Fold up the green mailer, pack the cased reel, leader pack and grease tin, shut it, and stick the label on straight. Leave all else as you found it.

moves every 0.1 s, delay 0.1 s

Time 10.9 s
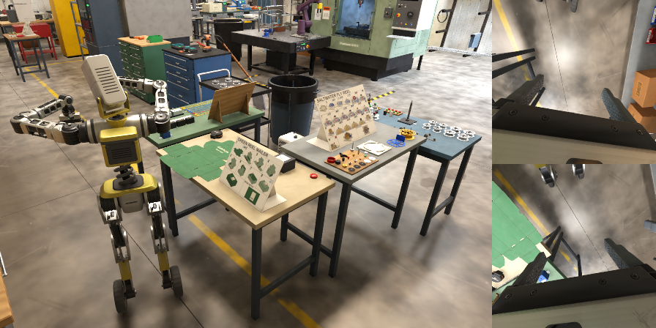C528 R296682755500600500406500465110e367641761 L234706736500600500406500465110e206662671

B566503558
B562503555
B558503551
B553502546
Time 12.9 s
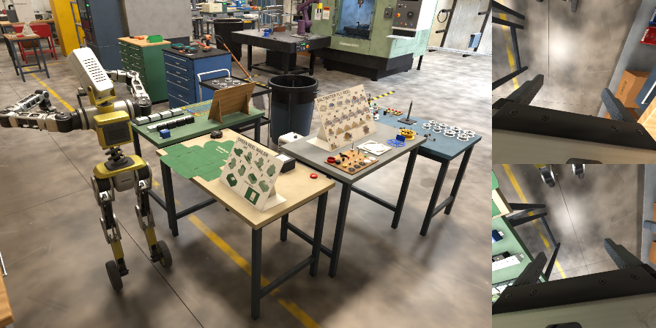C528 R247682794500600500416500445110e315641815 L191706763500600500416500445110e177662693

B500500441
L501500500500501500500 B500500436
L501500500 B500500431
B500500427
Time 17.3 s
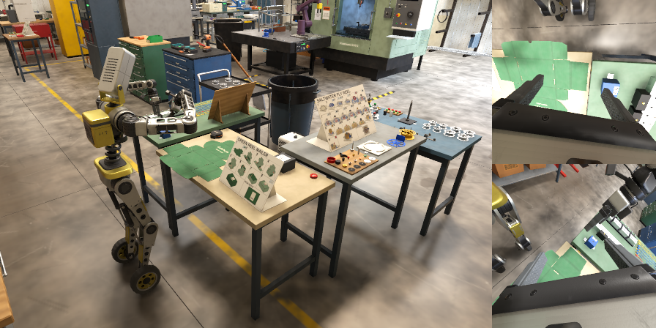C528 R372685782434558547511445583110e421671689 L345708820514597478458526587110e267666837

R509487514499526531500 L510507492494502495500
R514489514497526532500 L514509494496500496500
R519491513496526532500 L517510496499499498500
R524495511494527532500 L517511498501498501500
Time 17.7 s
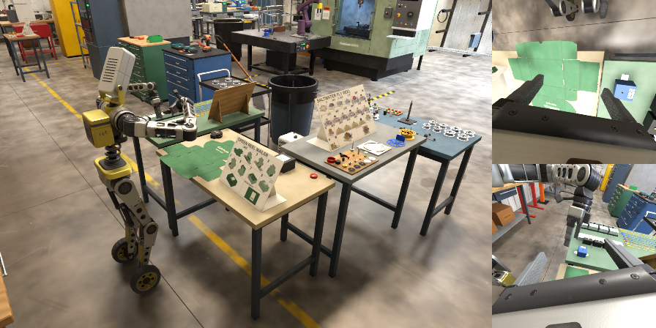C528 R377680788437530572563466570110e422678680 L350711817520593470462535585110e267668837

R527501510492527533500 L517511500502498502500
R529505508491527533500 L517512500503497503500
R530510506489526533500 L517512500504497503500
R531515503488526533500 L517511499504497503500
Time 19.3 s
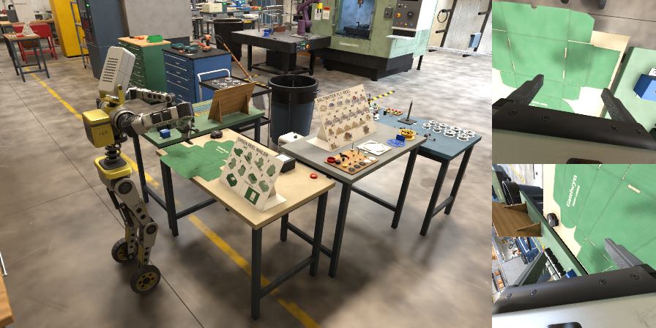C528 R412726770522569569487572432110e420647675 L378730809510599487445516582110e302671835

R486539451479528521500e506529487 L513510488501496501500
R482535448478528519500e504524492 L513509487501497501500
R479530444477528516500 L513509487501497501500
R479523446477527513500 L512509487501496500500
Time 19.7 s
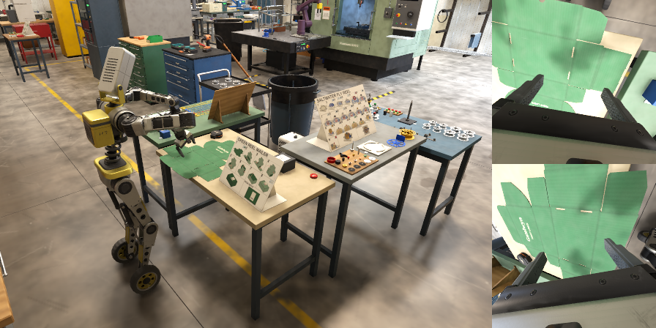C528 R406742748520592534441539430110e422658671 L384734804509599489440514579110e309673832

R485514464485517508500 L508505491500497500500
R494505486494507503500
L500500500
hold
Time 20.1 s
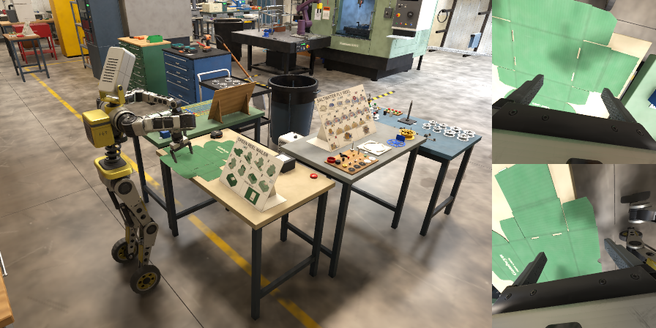C528 R401747736516598513424521438110e422660672 L386736801509599489437514577110e314674830

hold
hold
hold
R485520504505500493460 L512522496503500501500
R468540507510500486460 L524543492505500501500e531516480
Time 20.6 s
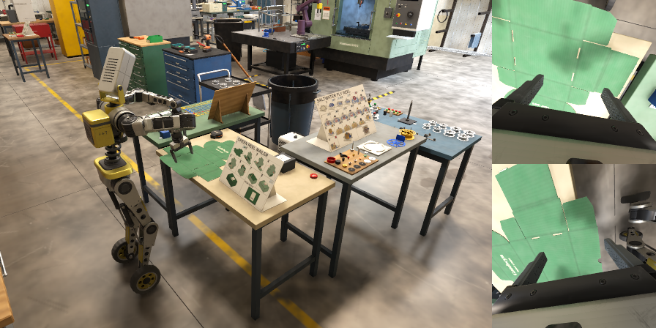C528 R401747736518597514424523439106e422660672 L387736801509599490437514577110e313674830

R459548509513499483465 L529554489506500502500e536520473
R462542510513500484500 L529553489507500502500
R474525507509500491500 L528554489507500501500
R490509503504500497500 L527551490507500501500
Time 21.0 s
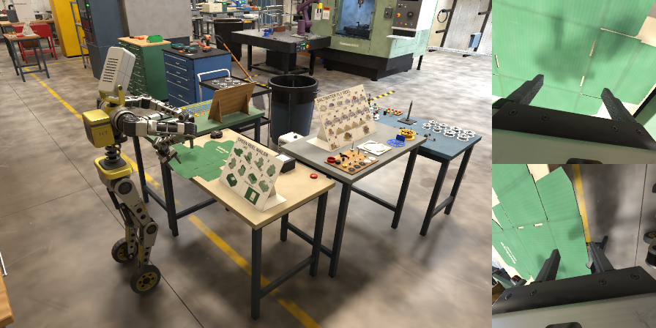C528 R384766739538588530432548444055e420681690 L399758797505600498437505578110e327683820

L517539494
L507526497
L501513501
hold
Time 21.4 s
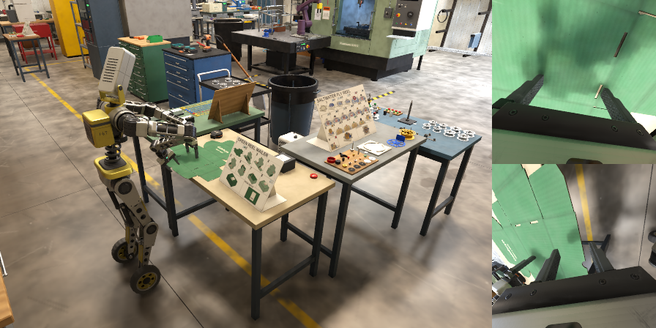C528 R384767740539587531433550445055e419686692 L405773795504600503437500578110e336692807

L500503499
R501500501 L501503498
hold
hold
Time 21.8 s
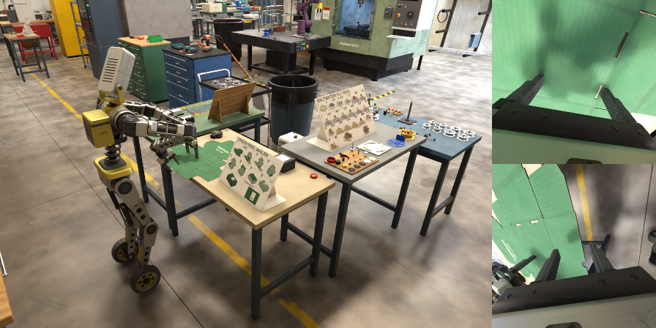C528 R384767740539587531433550445055e419686692 L405773795504600504437500578110e336692807

hold
R511511509e499509492 L500504499
R520518517501500500500e499512489 L500506499
R516504516503500502500 L500507499
R507481513505500504500 L500508499
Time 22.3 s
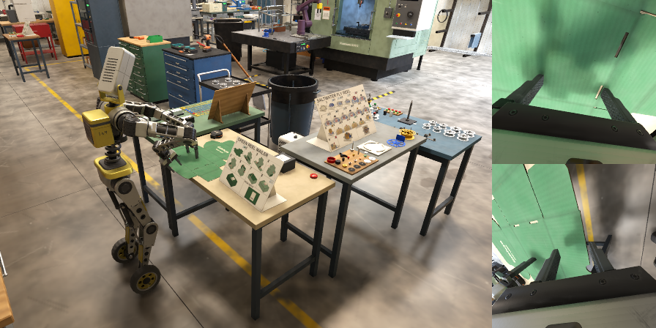C528 R388771743539587531433550445055e418688690 L405773795504600504437500578110e336692807

R505467516507500505500 L499509498
R506465520507500505500 L499510498
R511467524506500506500
R517473526504499508500e505472492
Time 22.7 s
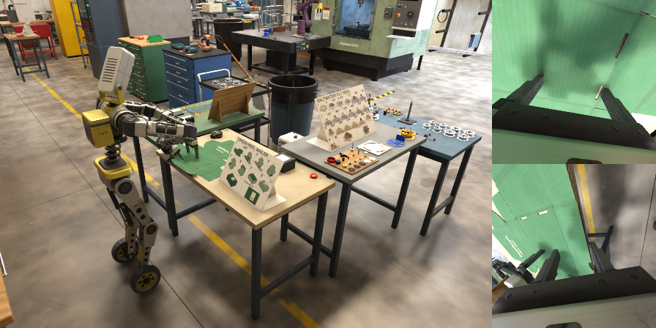C528 R390761749533587538429549449056e421682685 L405773795505600504437500577110e337693806

R524481527502499509500
R530490528500499510500
R533501527497498509500
R534509523496498508500
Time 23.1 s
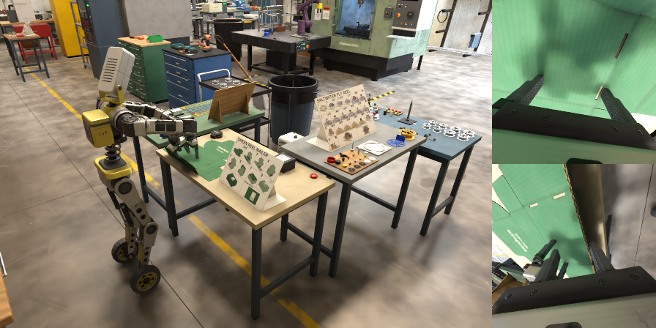C528 R398753759520590540424540448056e422672683 L405773795505600504437500577110e337693806

R530515518495499506500
R524518513494499505500
R514513507
R505507500497499501500
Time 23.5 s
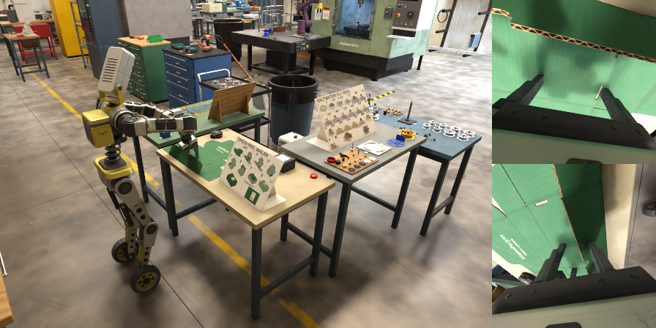C528 R409757767510594533422528444055e422671688 L405773795505600504437500577110e337693806

R494506489494499502500
R486508480490499504500e500495502
R482513476488498505500
R482519477488498506500
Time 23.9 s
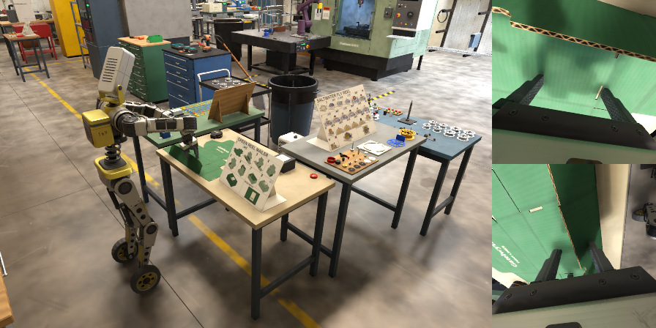C528 R407760763506597525422520441055e421671690 L405773795505600504437500577110e337693806

R484527478488498507500
R487529481489499506500
R492520489493500504500
hold
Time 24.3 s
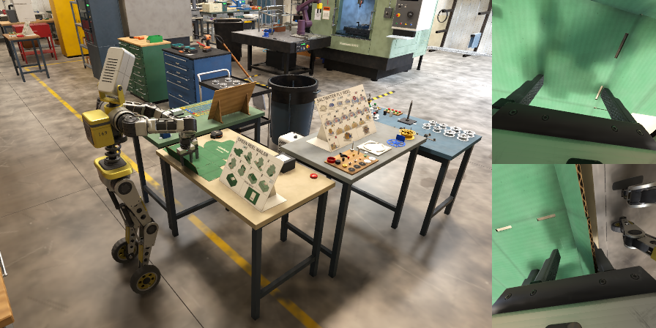C528 R400770754497600508422503437055e421675692 L405773795505600504437500577110e337693806

hold
hold
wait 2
R502501501
R502501502
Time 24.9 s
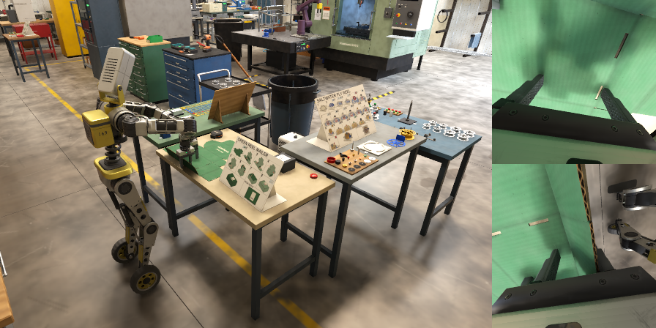C528 R399772753496600506422500437055e420676693 L405773795505600504437500577110e337693806

hold
hold
hold
R503500501500499500460 L498510498500500501460
R504500501500499500460 L498507498499500500460
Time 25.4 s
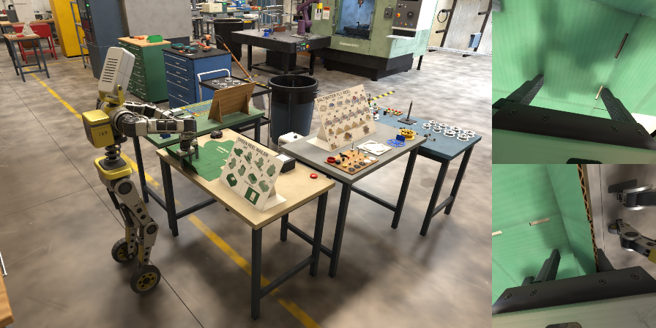C528 R400772753496600506422500437055e420676693 L405773795505600504437500577110e337693806

R504501501500499500461 L494491499499500500460e495491511
L489472497498500499460e488480523
L481456497496500497460e477475535
L472454495493501496500e468478539
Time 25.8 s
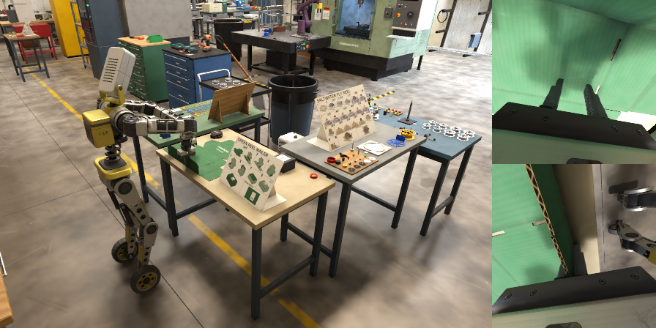C528 R401772754496600506423500436003e420676693 L403768794505600502437501577031e335689811

L465458495491501495500e460481539
L460462494490500494500e455484536
L455469493489500493500e448489533
R498501499 L452476492488500493500e443495528
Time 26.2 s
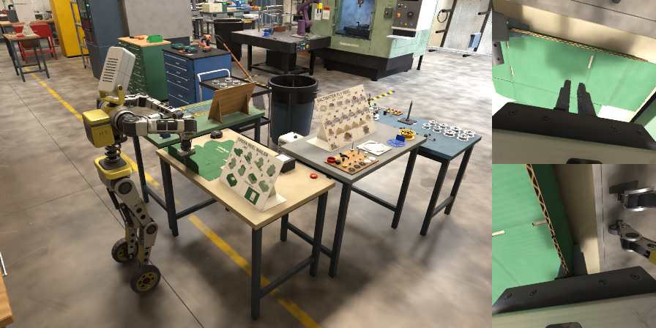C528 R401772754496600506423501436003e420676693 L389750792513599491438515577014e318680827

R490501493499501500500 L449486492487500493500e437500523
R483501487 L448496492486501493500e435505516
R486500489 L449508492487501493500e436508509
R494500496500500501500 L454519493488500493500e441508503
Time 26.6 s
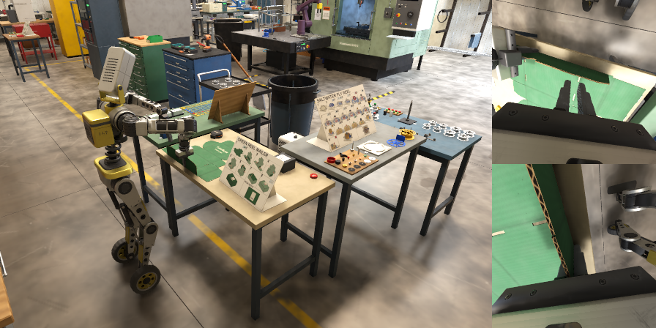C528 R397772751496600505423501437003e420676692 L368743788524593474441536573014e292680836

R500500500 L468534496491500495500
L484543502495500497500
L506532515498501499500
L523515528
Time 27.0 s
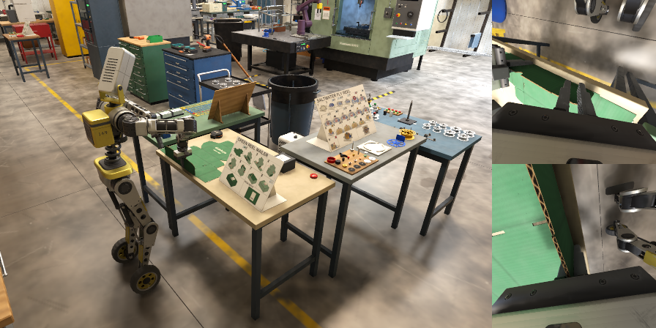C528 R396772750496600505423500436003e421676692 L354756786532587462445549567014e275685836

L534503527
L536500518
L539499506
L539500496
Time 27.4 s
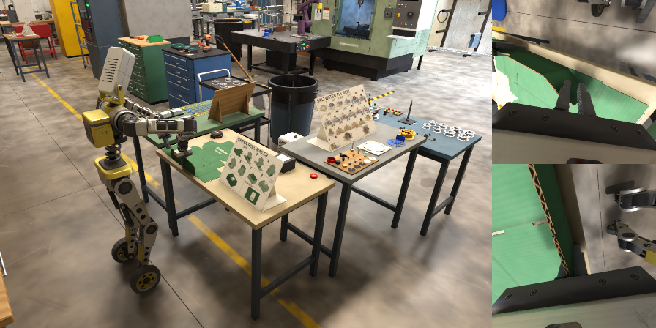C528 R396772750496600505422500438003e421676692 L366759796531587461446550567014e283688836

L535500483500499499500e535503493
L528500473
L518499466
L508500464
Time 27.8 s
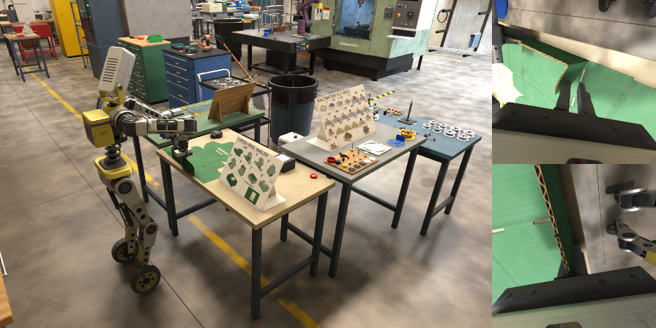C528 R396772750496600505422500438003e421676692 L380759790532587461445550567014e298690833

L498500467
L491500471
L492500483
L498500496
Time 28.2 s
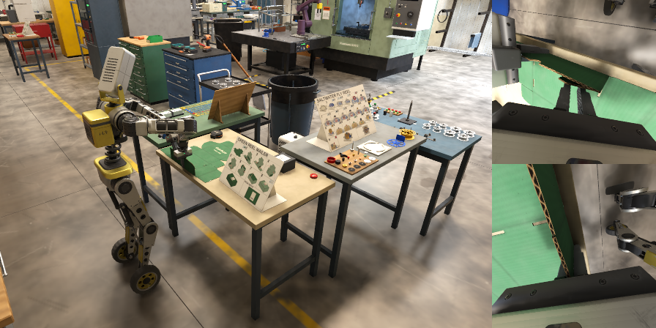C528 R396772750496600505423500437003e421676692 L381759777532587462445550567014e303691831

L510497513
L520492529
L523483537
L519475535e505485503
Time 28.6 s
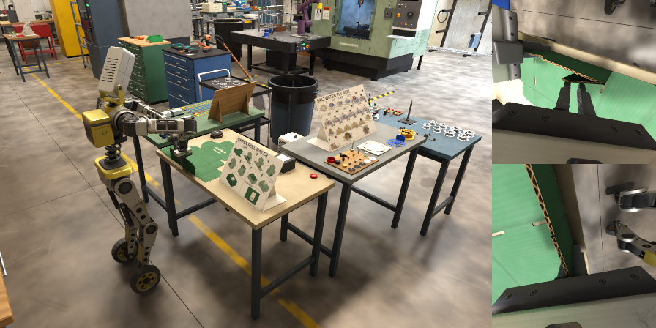C528 R396772750496600505423500436003e421676692 L385758781532587461445550567014e303691831

L512466529
L506463522
L502475512
hold
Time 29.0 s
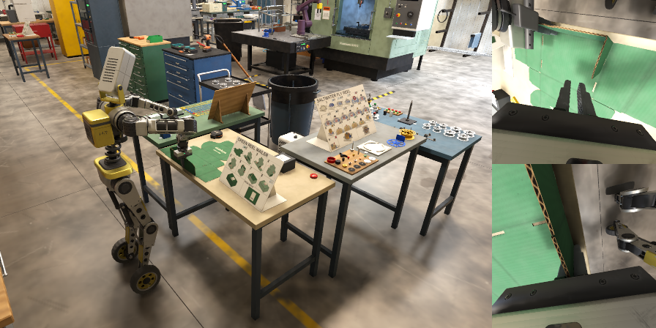C528 R396772750496600505423500436003e421676692 L390744794532586461445550567014e304684833

L500500500
hold
hold
hold
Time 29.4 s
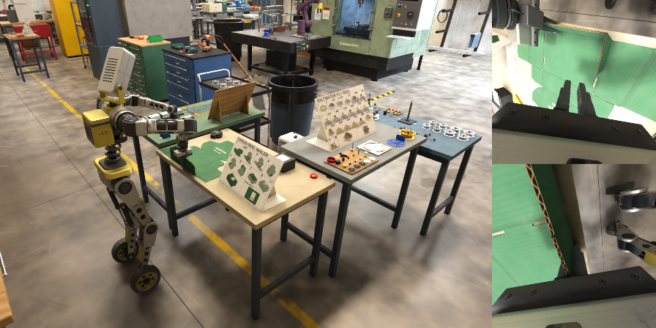C528 R396772750496600505423500436003e421676692 L390742795532586461445550567014e303683833

R499501499
hold
hold
hold
L507501517503500499540
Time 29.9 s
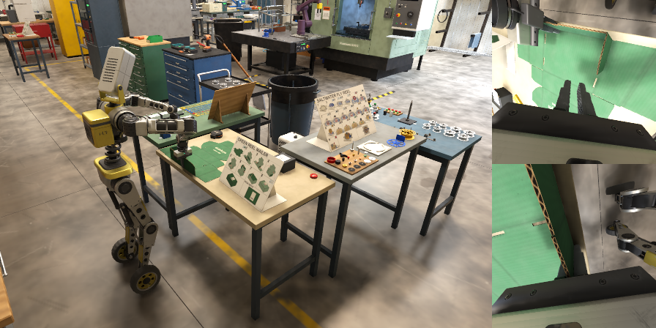C528 R396772750496600505423501436003e421676692 L390742795532587461445550567014e303683833

R500499499501501500500 L514502534506499498540
R500492499506501497500 L518502542508499497540
R500483500511501493500 L517503541508499496540
R499479500514501492500 L516506538507500496536
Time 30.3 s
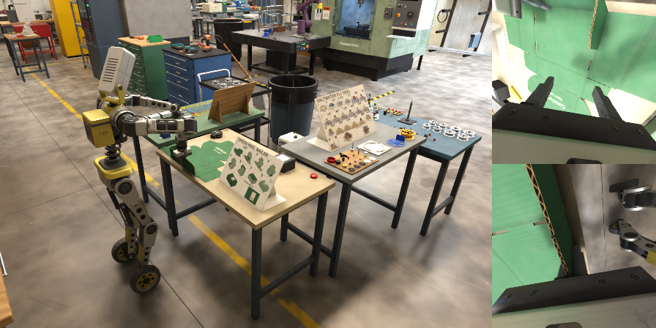C528 R396769749500599511422507437003e421675690 L396743808535588469446546571088e305683833

R499478500514501492500e503491478 L514512534506500497500e510501496
R500478500514501492500e502494478 L512521527505499498500
R500480500513500492500 L510527519504499498500
R500487501509500495500 L505536509
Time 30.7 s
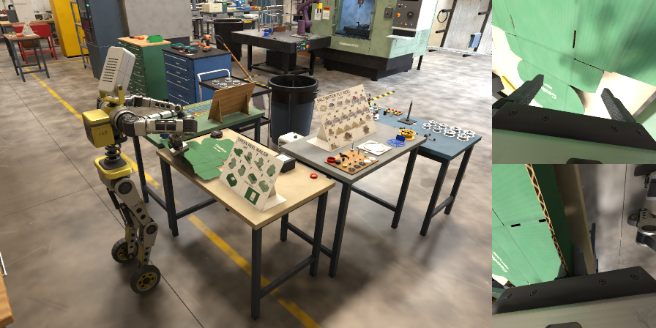C528 R396760749512594531423529442003e422671681 L401749822538589476447542574110e309684831

L503537502
L501525499501500500500
L500509500
hold
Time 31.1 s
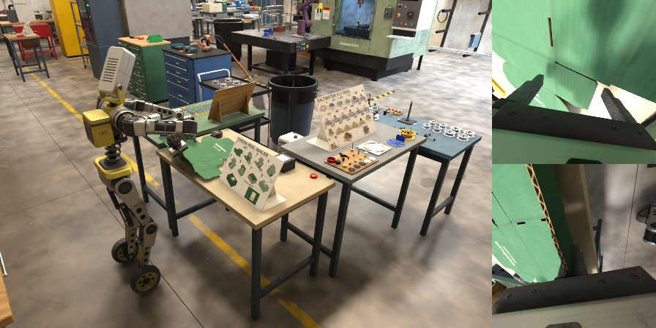C528 R396758749515592536424534444003e423672677 L402762823539589478448541575110e312691827

hold
L507501491
R500501500499500501500 L514501482
R500509499495499504500 L516494480
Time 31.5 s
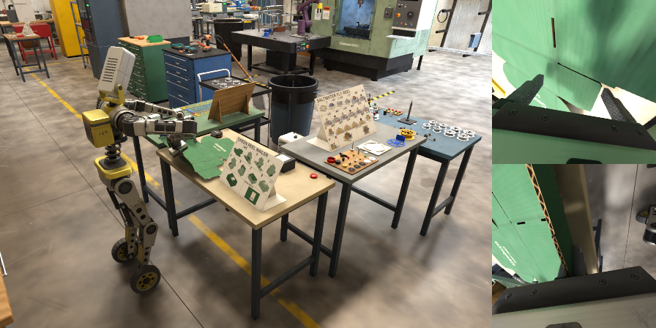C528 R396758749515592536424534444003e423672677 L404762820539589478448541575110e313691827

R500517500489499507500 L513485484
R500521501487499509500 L514480483
R500521502486499509500e498505522 L516481479
R500521500486498509500e497513519 L516486477e515491493
